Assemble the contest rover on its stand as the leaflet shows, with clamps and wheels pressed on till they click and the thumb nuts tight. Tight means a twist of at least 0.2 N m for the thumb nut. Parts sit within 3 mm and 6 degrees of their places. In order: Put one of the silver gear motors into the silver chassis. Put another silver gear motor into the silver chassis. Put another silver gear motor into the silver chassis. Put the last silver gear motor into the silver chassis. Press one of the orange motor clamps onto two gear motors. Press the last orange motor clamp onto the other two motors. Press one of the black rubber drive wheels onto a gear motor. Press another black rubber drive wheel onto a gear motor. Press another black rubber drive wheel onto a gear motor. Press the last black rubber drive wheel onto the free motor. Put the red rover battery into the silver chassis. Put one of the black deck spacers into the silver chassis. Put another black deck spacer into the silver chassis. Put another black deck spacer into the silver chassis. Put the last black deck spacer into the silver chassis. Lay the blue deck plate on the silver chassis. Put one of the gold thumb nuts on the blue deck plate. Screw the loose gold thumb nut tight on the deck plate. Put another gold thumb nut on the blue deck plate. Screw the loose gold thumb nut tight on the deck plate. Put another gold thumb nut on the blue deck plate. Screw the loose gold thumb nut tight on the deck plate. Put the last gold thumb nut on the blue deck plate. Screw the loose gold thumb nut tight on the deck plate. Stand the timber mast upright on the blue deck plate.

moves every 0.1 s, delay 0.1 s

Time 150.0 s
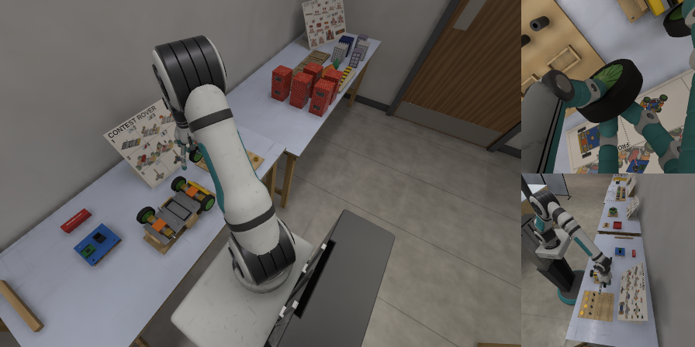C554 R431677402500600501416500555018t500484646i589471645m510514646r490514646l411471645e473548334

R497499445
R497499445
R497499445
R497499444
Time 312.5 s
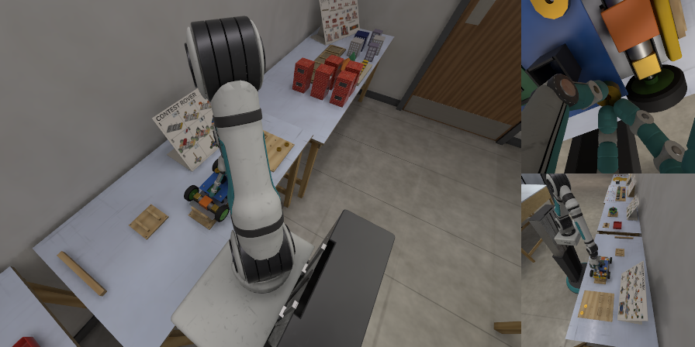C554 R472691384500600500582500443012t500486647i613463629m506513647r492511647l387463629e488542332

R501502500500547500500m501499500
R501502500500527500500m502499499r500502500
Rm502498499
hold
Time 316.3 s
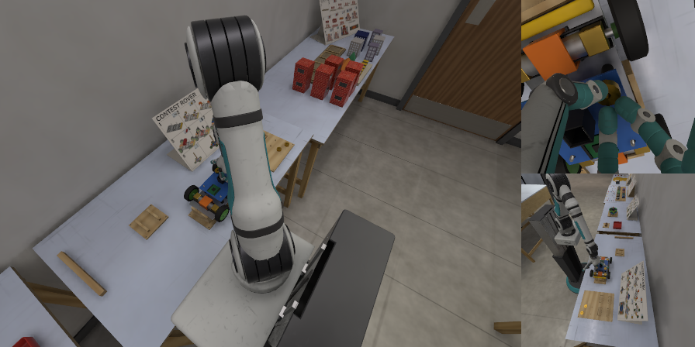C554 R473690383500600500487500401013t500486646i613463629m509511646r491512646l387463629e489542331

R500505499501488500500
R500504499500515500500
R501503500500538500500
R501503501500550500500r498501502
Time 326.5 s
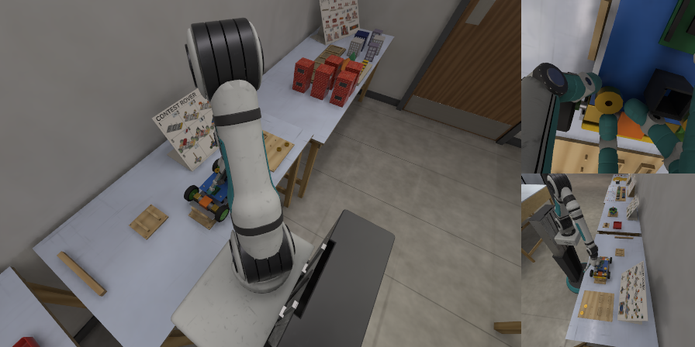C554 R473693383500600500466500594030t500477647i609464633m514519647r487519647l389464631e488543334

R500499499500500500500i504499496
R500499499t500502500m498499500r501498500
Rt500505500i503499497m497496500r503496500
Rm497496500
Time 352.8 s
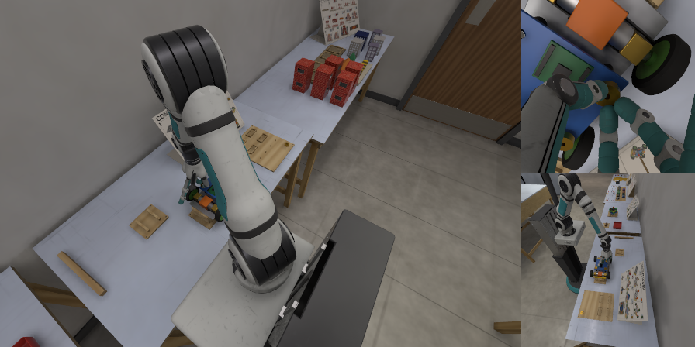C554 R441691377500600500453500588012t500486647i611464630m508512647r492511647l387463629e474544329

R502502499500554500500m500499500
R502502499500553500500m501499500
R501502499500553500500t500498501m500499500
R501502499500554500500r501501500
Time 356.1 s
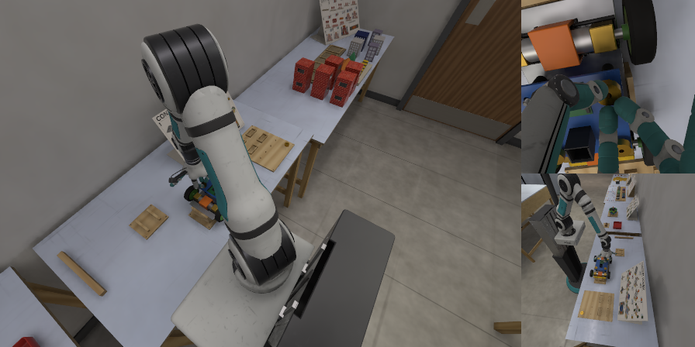C554 R441690377500600500495500600012t500486647i612463630m508511647r492511647l387463629e475544328

R501499500500448500500
R501500500500447500500
R501500499500447499500
R501499499500448499500
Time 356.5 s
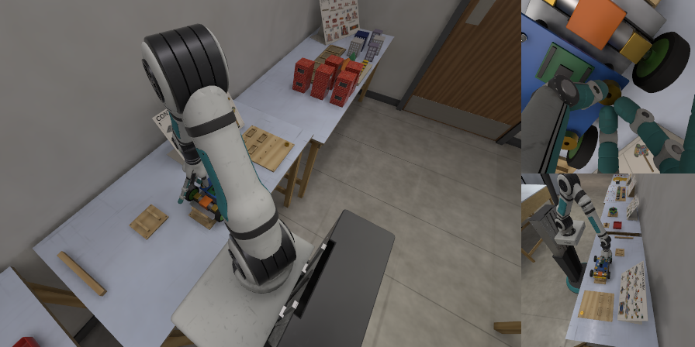C554 R441690377500600500425500566012t500486647i612463630m508511647r492511647l387463629e475544328

R501499500500448500500
R501499500500448500500
R501499500500448500500
R501499499500448500500
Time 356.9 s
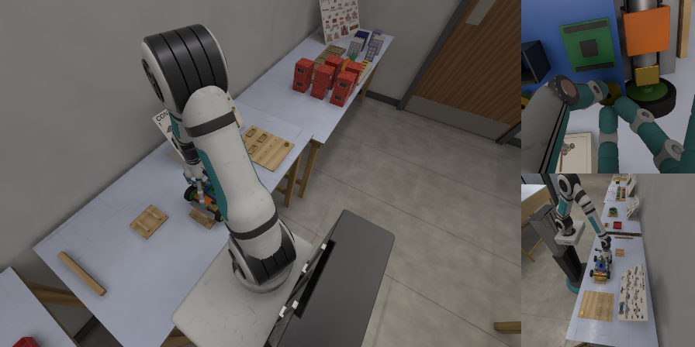C554 R442690377500600500400500493012t500486647i612463630m508511647r492511647l387463629e475544328

R501499499500448500500
R501499499500448500500
R501499500500448500500
R501500500500447500500
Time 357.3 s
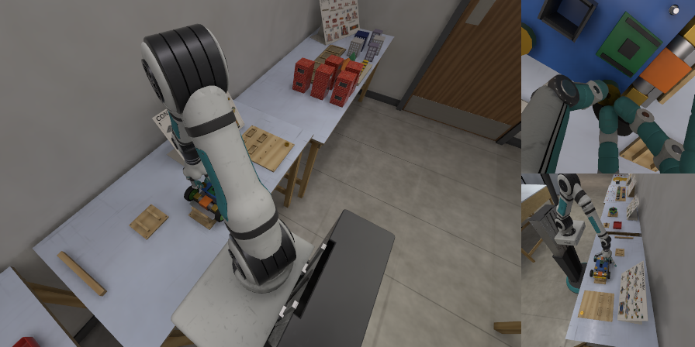C554 R441690377500600500435500424012t500486647i612463630m508511647r492511647l387463629e475544328

R501500500500447500500
R501499499500448500500
R501499499500448500500
R501500499500458500500
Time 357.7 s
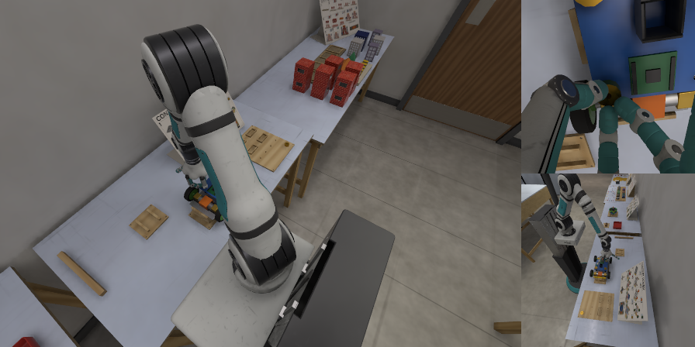C554 R441690377500600500509500400012t500486647i612463630m508511647r492511647l387463629e475544328

R501504500500479500500
R501505500500504500500
R501503500500530501500
R501503500500547501500t500499500r499500500
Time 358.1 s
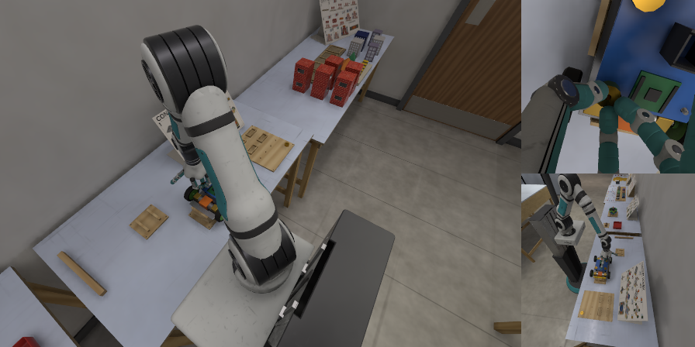C554 R441691377500600500526500404012t500487647i612463630m508511647r493512647l387463629e474544329

R501503500500553500500
R501503500500554500500r499499500
R501502500500554500500
R501502500500554500500
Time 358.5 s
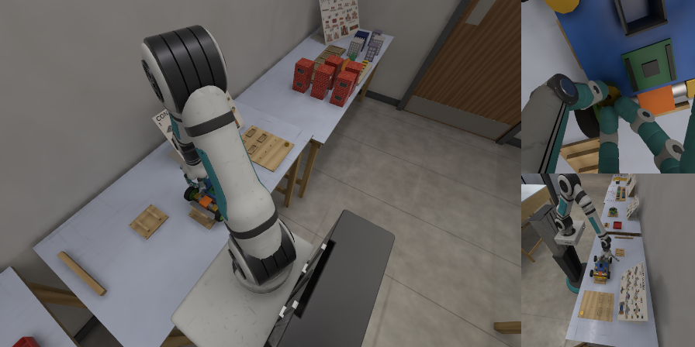C554 R441691377500600500451500413012t500486646i612463630m508511646r492512646l387463629e474544329

R501502500500554500500r498499500
R502502500500553500500
R502502499500553500500m500501500
R502502499500554500500
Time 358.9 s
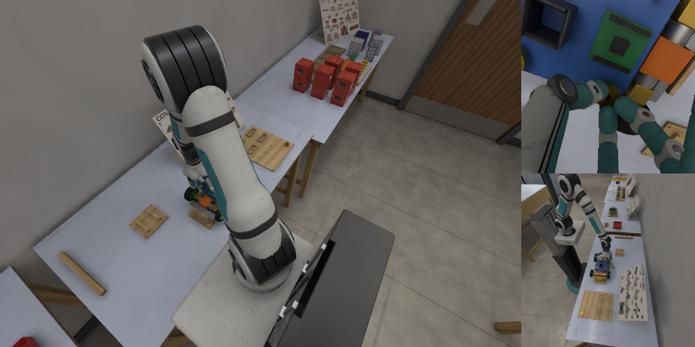C554 R441691377500600500404500473012t500486646i612463630m509511646r491511646l387463629e474544329

R501502500500554500500r499500501
R501502500500554500500
R502502499500553500500m499501501r499500501
R502502499500553500500
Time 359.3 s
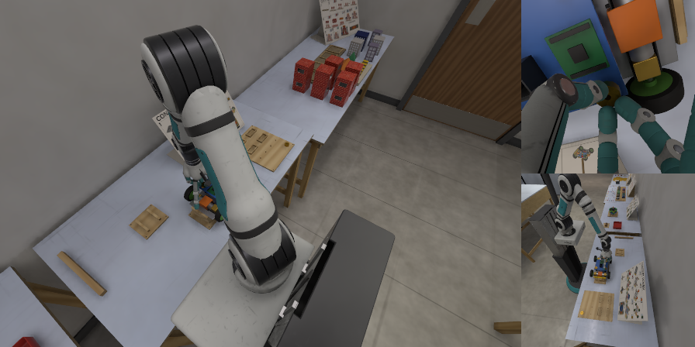C554 R441691377500600501414500551012t500486646i612463630m509511646r492511646l387463629e474544329

R502502499499554500500t500499501
R502502499499554500500
R502502499500553500500
R502502499500553500500t500499500
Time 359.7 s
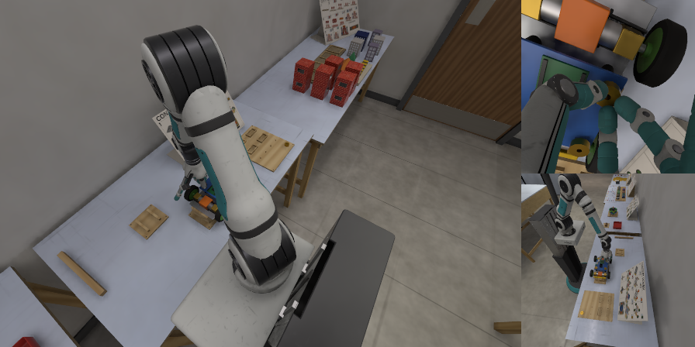C554 R441691377500600500476500597012t500486647i612463630m509511647r492511647l387463629e474544329

R502502499500554500500
R502502499500554500500m499502500
R501502498500554500500r499501501
R501502498500554500500
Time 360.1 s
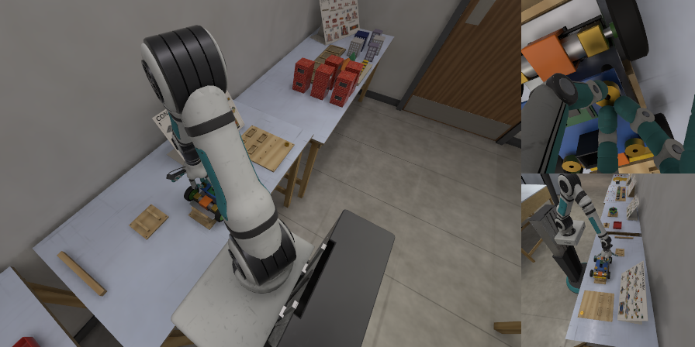C554 R441691377500600500552500585012t500486646i612463630m508511646r492511647l387463629e474544329

R501502499500553500500m499502501
R501502499500553501500
R501502499500554501500
R501502498500554500500r498500500
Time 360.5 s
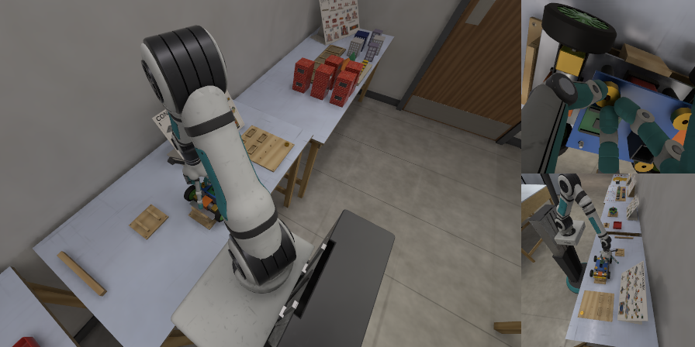C554 R441691377500600500597500523013t500486646i612463630m508512647r492512647l387463629e474544329

R501502498500553500500
R501502499500553500500t500501500
R501502499500550501500m500501500
R501502498500532501500r498499500
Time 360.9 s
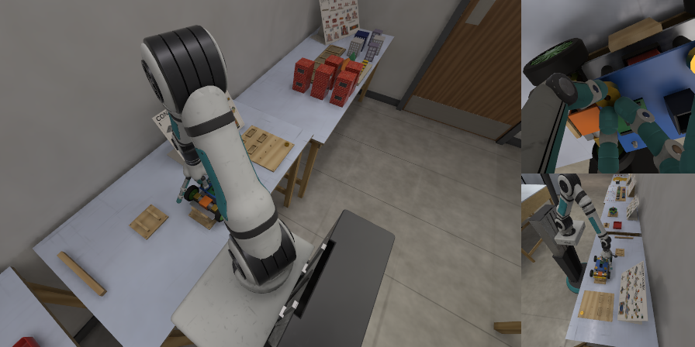C554 R441691377501600500585500447013t500486647i612463630m508512647r492512647l387463629e474544329

hold
hold
hold
R501499499r499499501
R501497499499498500500
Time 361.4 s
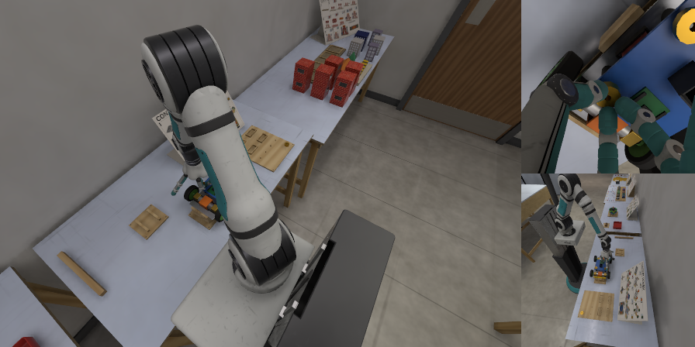C554 R441691377500600501574500433013t500486647i612463630m508512646r491512646l387463629e474544329

R501497499500479500500m500500501r501500500
R501497500500459500500m500499500
R501498499500450500500
R501499500500448500500
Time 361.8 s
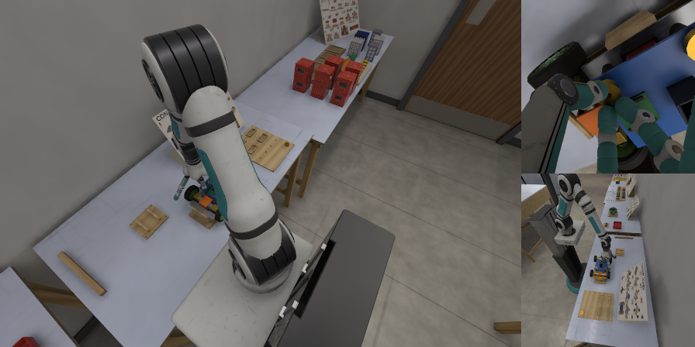C554 R441690377500600500595500468012t500486647i612463630m508512647r491511647l387463629e475544329

R501500500500447500500
R501500500500447500500
R501499499500448500500
R501499499500448500500
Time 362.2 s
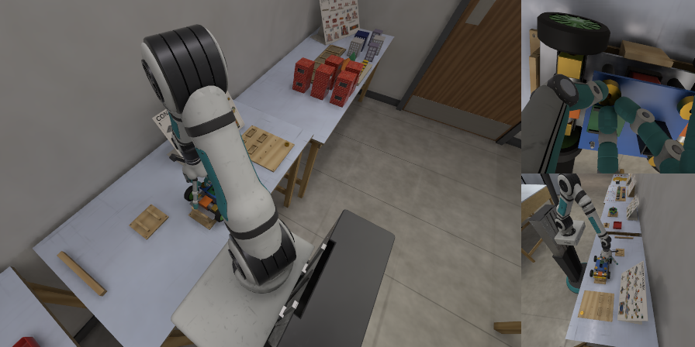C554 R441690377500600500589500546012t500486647i612463630m508512647r491511647l387463629e474544329

R501499500500448500500
R501499500500448500500
R501499500500448500500
R501500499499448500500
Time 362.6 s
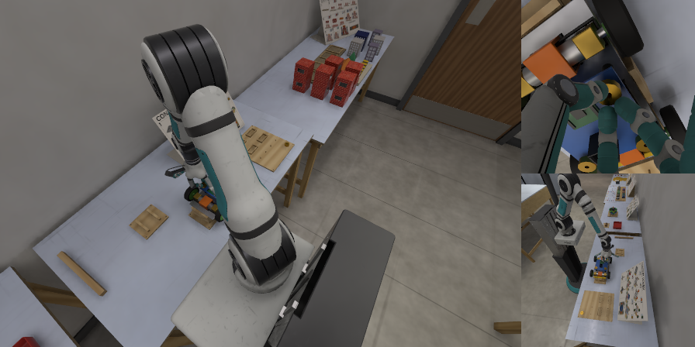C554 R441690377500600500530499595012t500486647i612463630m508512647r491511647l387463629e475544328

R501500499499447500500
R501499500500447500500
R501499500500448500500
R501499499500448500500
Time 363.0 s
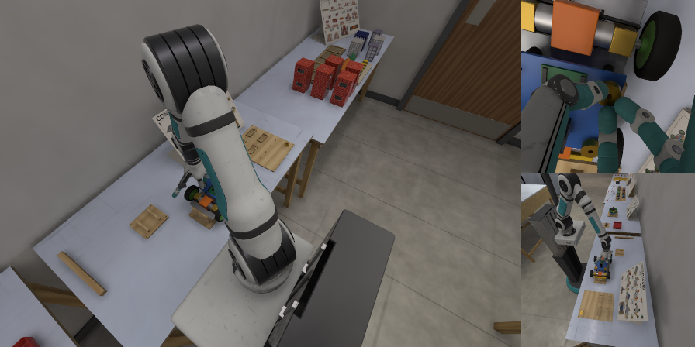C554 R442690377500600500453500588012t500486647i612463630m508512647r491511647l387463629e474544329

R501499499500448500500
R501499500500448500500
R501499500500448500500
R501500500500448500500
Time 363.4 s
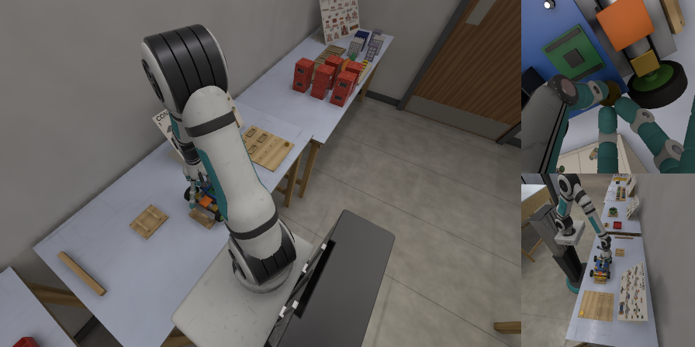C554 R441690377500600500404500528012t500486647i612463630m508512647r491511647l387463629e474544329

R501500499500448500500
R501499499500448500500
R501499499500447500500
R501499500500447500500
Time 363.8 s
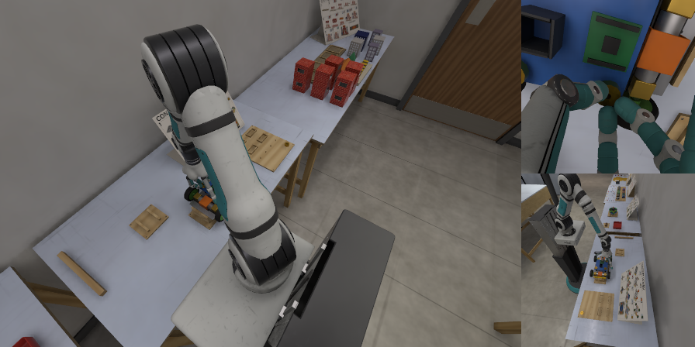C554 R442690377500600500413500452012t500486647i612463630m508512647r491511647l387463629e474544329

R501499500500448500500
R501499500500448500500
R501499499500448500500
R501499499500448500500
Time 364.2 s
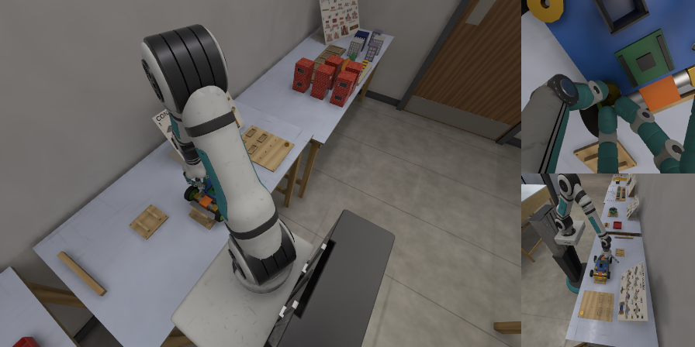C554 R441690377500600500474500404012t500486647i612463630m508512647r491511647l387463629e474544329

R501499500500448500500
R501502500500461500500
R501505500500483501500
R501504499500510501500
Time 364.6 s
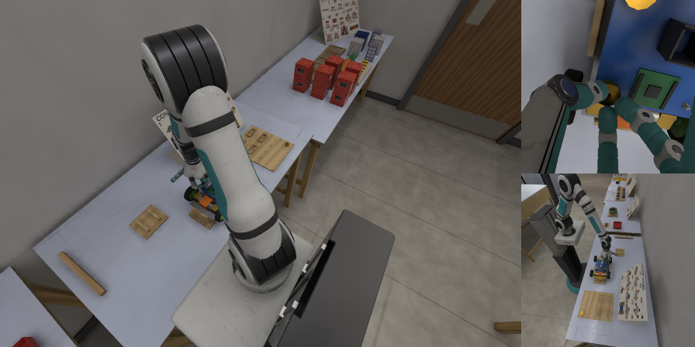C554 R441691377501600500537500407012t500486646i612463630m508512647r491511647l387463629e474544329

R501503499500535500500t500499500
R501503500500549500500
R501502500500553500500
R501502500500554500500
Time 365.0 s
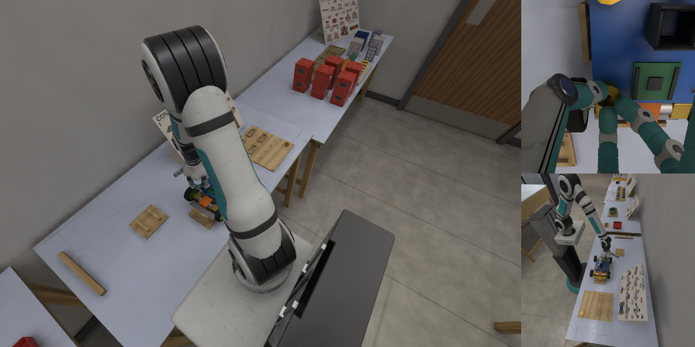C554 R441691377500600500485500401012t500486646i612463630m509511646r492512646l387463629e474545330

R501502500500554500500
R501502500500554500500
R501502500500554500500t500499501
R501502500500554500500
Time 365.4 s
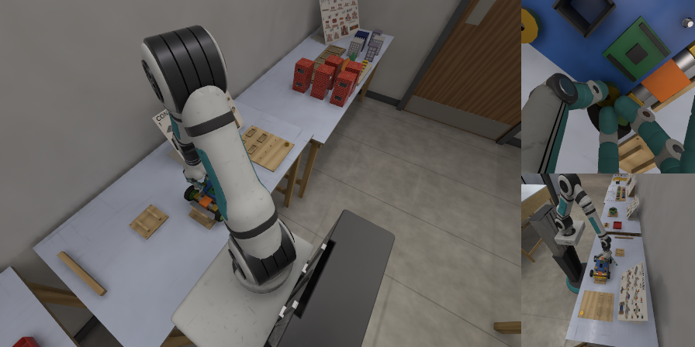C554 R441691377500600500419500442012t500486646i612463630m509511646r492512646l387463629e474545330

R502502500500554500500m499501501
R502502500500554500500
R502502499500553500500
R502502499500553500500m498502500
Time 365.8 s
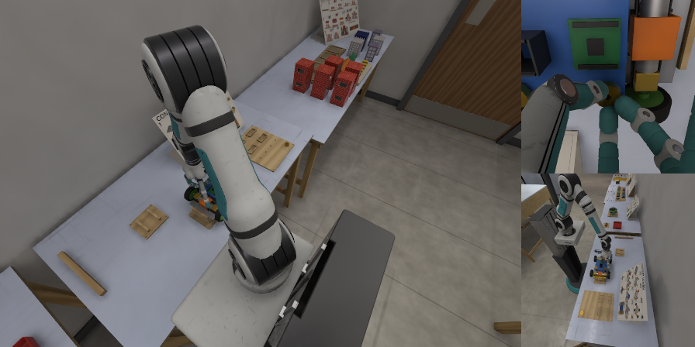C554 R441691377500600500401500517012t500486647i612463630m509511647r492512647l387463629e474544329

R502502500500554500500
R502502500500554500500r499499500
R502502499500554500500
R502502499500554500500
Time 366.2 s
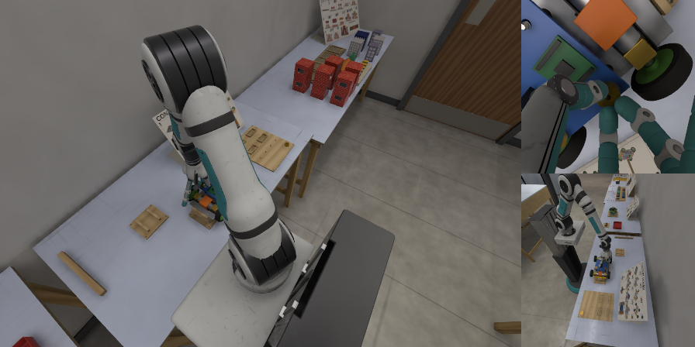C554 R441691377500600501443500582012t500486647i612463630m509511646r492512647l387463629e474544329

R502502499499553500500
R502502499499553500500
R502502499500554500500
R502502499500554500500m498502501
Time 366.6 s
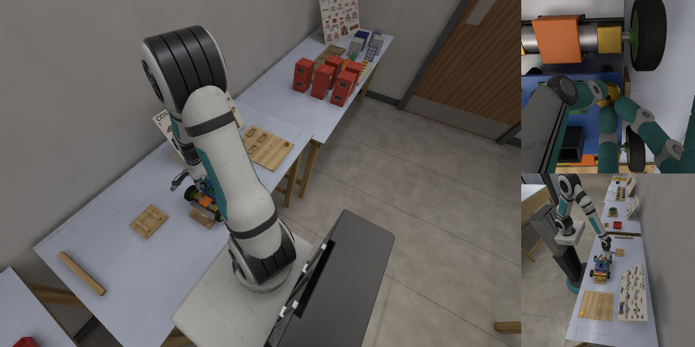C554 R441691377500600500519500598012t500486647i612463630m508511646r492512647l387463629e474545329

R502502499500554500500
R502502499500554500500
R501502498500553500500
R501502498500553500500
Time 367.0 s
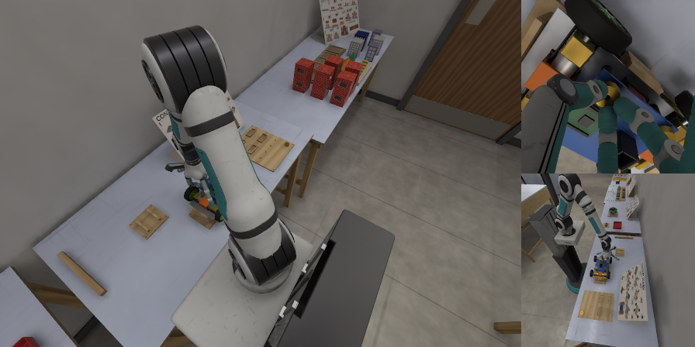C554 R441691377500600501583500555012t500486647i612463630m507511647r491511647l387463629e474545329

R501502498500554500500m500502500
R501502498500554500500
R501502498500553501500
R501502499500553501500
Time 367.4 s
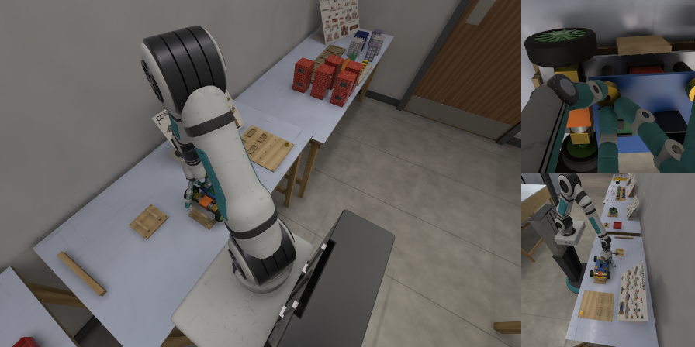C554 R441691377500600501598500479012t500486647i612463630m508512646r492512647l387463629e474545329

R501502499499547500500t500499500
R501502499499528500500
Rr499498501
hold
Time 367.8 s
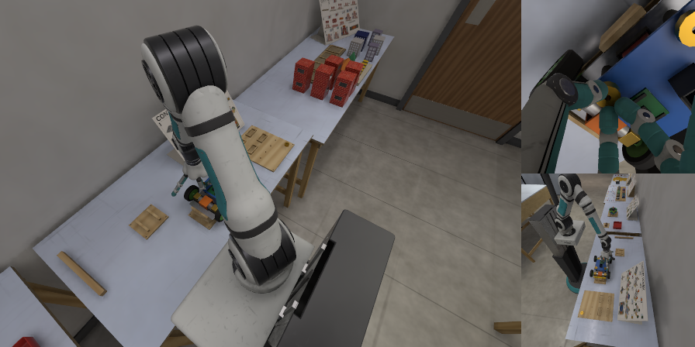C554 R441691377500600500574500433012t500486646i612463630m508512646r492512646l387463629e474545330

Rm500501501
R500501500
R500499500m500499500r498500500
R501497500501494500500
R501497499501475500500t500501500r498500500
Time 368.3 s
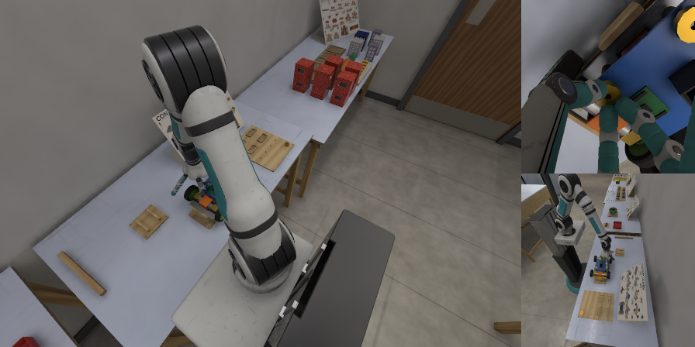C554 R441691377500600500575500433013t500485647i612463630m508513647r492510647l387463629e474544329

R501498499500457500500r500501500
R501499500500449500500
R501499500500447500500
R501499499500447500500
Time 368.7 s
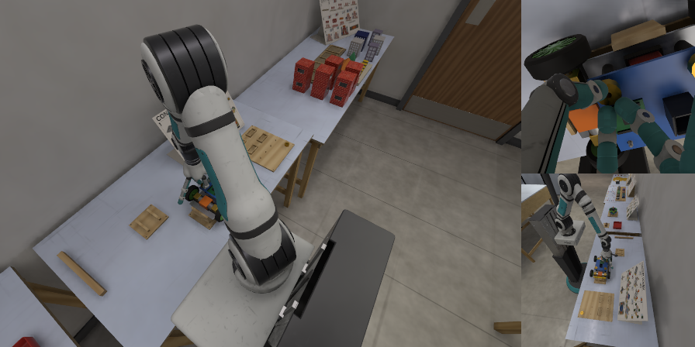C554 R441690377500600500600500491012t500486647i612463630m508512647r491511647l387463629e474544329

R501499499500448500500
R501499500499448500500
R501499500499448500500
R501500500500448500500
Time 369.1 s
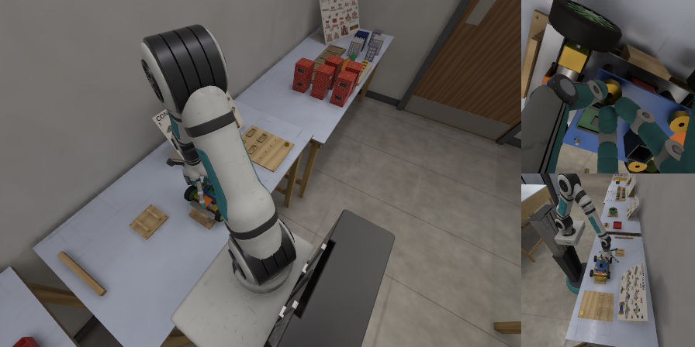C554 R441690377500600500576500565012t500486647i612463630m508512647r491511647l387463629e474544329

R501500499500448500500
R501499499500448500500
R501499500500448500500
R501499500500448500500
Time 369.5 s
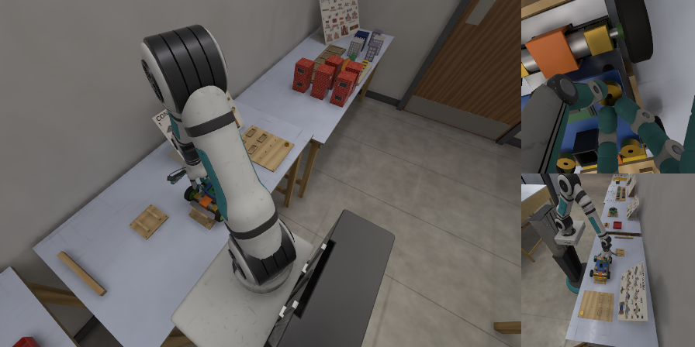C554 R441690377500600500507500600012t500486647i612463630m508512647r491511647l387463629e474544329

R501499500500448500500
R501499500500447500500
R501499499500447500500
R501500499500448500500
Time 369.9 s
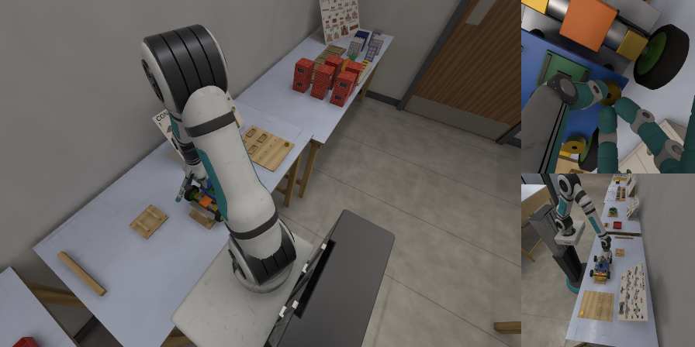C554 R441690377500600500433500575012t500486647i612463630m508512647r491511647l387463629e474544329

R501500500500448500500
R501499500500448500500
R501500499500455500500
R501503499500474500500
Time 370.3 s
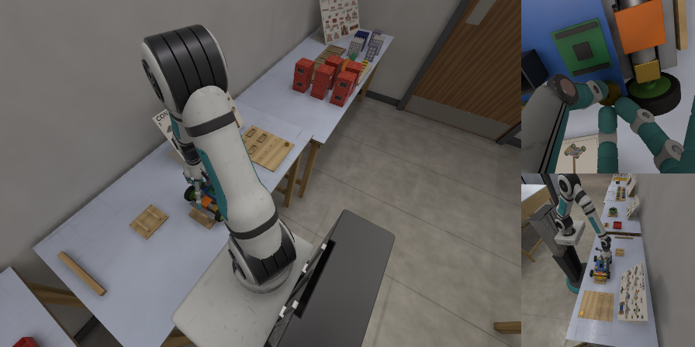C554 R441690377500600500400500506012t500486647i612463630m508512647r491511647l387463629e474544329

R501505500500498500500
R501503500500526500500m500499500
R502502499500545500500
R502502499500552500500
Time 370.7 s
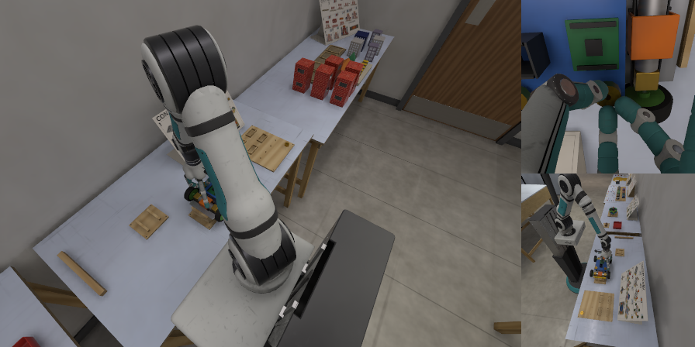C554 R441691377500600500402500518012t500486647i612463630m509511647r492511646l387463629e474545329

R502503499499554500500
R502503499499554500500
R502502499500553500500
R502502499500553499500m499500500
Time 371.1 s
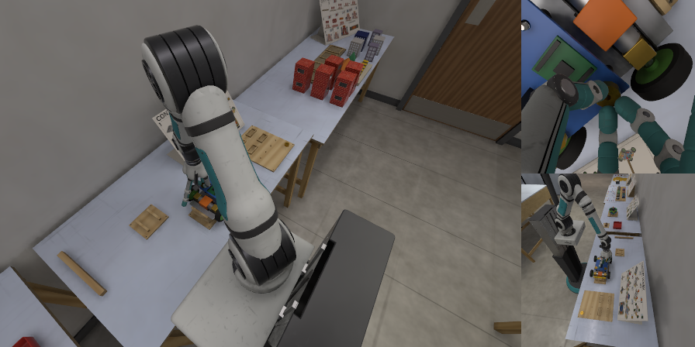C554 R441691377500600500443499582012t500486647i612463630m509511647r492511646l387463629e474545329

R502502499499554500500
R502502499499554500500r499501500
R502502499500554500500t500499500
R501502499500553500500
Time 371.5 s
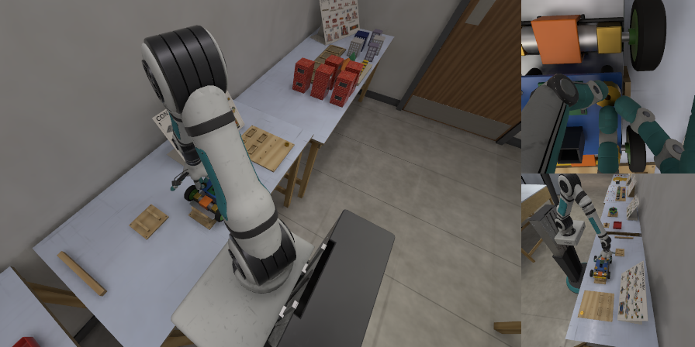C554 R441691377500600500519500598012t500486647i612463630m509511647r492511646l387463629e474545329

R501502498500553500500
R502502498500554500500m498501500r500499500
R502502498499554500500m498502500
R502502498499553500500m498503500
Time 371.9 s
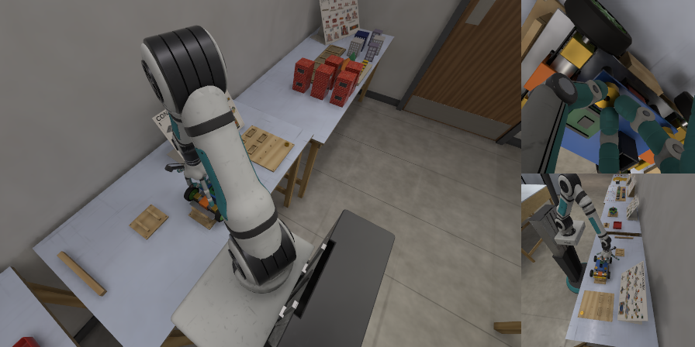C554 R441691377500600501583500555013t500486646i612463630m509510646r493514646l387463629e474545329

R502502498500553500500r498497500
R501502498500554500500r497496500
R501502498500554500500m500500501r496496501
R501502499500554500500t500500501
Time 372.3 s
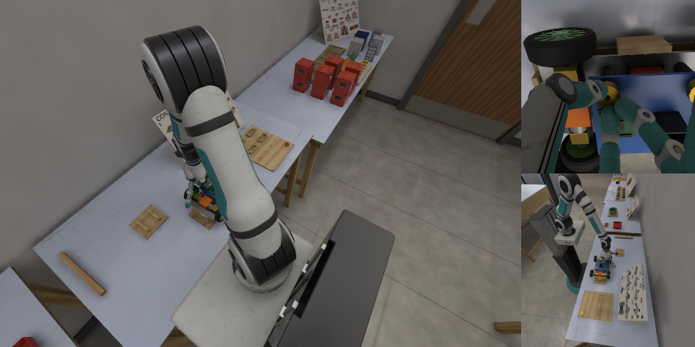C554 R441691377500600500598500479013t500486646i612463630m508512646r493513646l387463629e474545330

R500502499500547500500r496497500
R500502499500527500500m499500499
Rm499500499r495497500
R501502500500502500500
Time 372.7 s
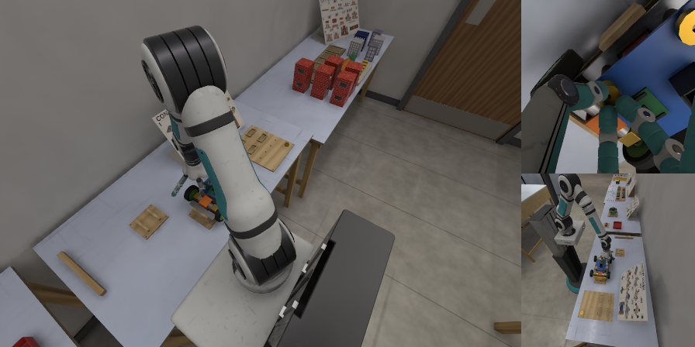C554 R441691377500600500574500433011t500487646i612463630m510512647r491510646l387463629e474545330

Rt500498501
R501501500t500495501m500501499r498502500
R501498500t500491501m502505499r496506500
R501496500500494500500t500486501m505509499r493511500
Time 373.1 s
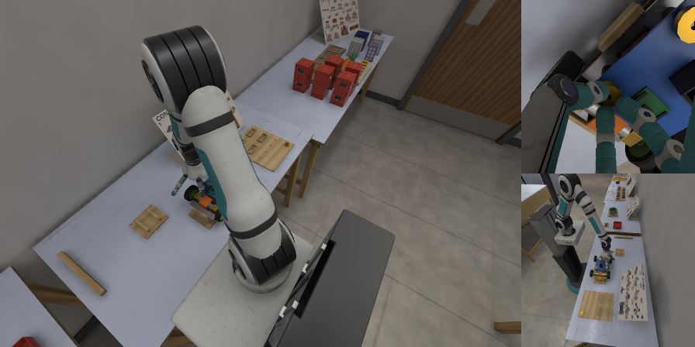C554 R441691377500600500574500432016t500483647i612463630m509513646r489511646l387463629e474545329

R501497499500475500500t500491500m505507500r497509500
R501498499500458500500t500497500m503504501r499505501
R501499499500451500500m501501501
R501499500500450500500
